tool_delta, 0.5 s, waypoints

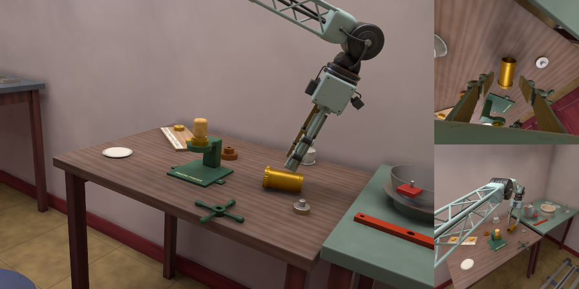R 235 337 969, -34 94 8, -22 0 -98, 78. Camera 1198, 2 31 95, 100 -7 0

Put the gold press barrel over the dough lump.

R524500560500501500500
